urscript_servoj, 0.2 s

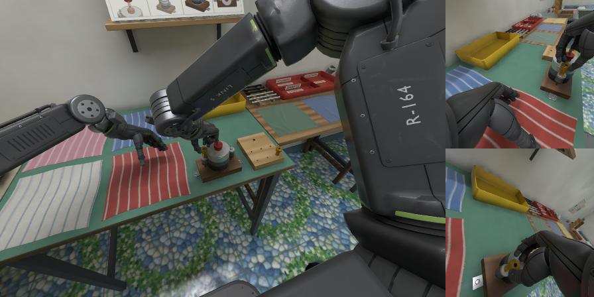R joints 135 11 -133 111 -83 75 -47, 486 -95 117, 0 0 -100, 65 -76 0, 22, tips 13 22 104, 20 57 105, 5 57 105, -9 34 55, -18 33 50. L joints 90 34 -90 81 113 -64 15, 536 51 85, -52 -23 -83, -72 63 28, 81, tips 13 10 103, 18 -89 104, 3 -90 105, -11 -90 102, -24 -88 86. Torso joints 595. Base. Head -20 45. Camera 130 -27 467, 66 -24 -71, -34 -94 0
servoj([2.3589, 0.1851, -2.3240, 1.9364, -1.4564, 1.3027, -0.8155]) # right
rq_move(185) # right
set_thumb([0.013, 0.022, 0.104]) # right
set_index([0.020, 0.057, 0.105]) # right
set_middle([0.005, 0.057, 0.105]) # right
set_ring([-0.009, 0.034, 0.055]) # right
set_little([-0.018, 0.033, 0.050]) # right
servoj([1.5642, 0.5903, -1.5671, 1.4194, 1.9804, -1.1220, 0.2598]) # left
rq_move(0) # left
set_thumb([0.013, 0.010, 0.103]) # left
set_index([0.018, -0.089, 0.104]) # left
set_middle([0.003, -0.090, 0.105]) # left
set_ring([-0.011, -0.090, 0.102]) # left
set_little([-0.024, -0.088, 0.086]) # left
set_torso([0.595])
set_base([0.000, 0.000, 0.0000])
set_head([-0.3499, 0.7844])

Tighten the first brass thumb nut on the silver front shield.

servoj([2.3697, 0.2414, -2.3275, 2.0130, -1.5795, 1.2159, -0.9277]) # right
rq_move(178) # right
set_thumb([0.013, 0.020, 0.104]) # right
set_little([-0.018, 0.032, 0.050]) # right
set_base([0.000, 0.000, 0.0004])
set_head([-0.3488, 0.7830])
